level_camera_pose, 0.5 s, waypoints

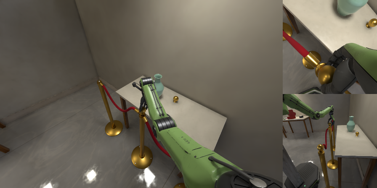R 9 602 502, -30 82 -50, 46 58 67, 44, tips 15 17 124, 24 76 125, 6 76 125, -11 43 56. Base. Camera 1546, 0 67 74, 100 0 0
R502650375470582450546558567044t500500500i500500500m500500500r500500500 B500500500

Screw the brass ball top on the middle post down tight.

R503650374444582512580557485029t502516497i499491499m500491498
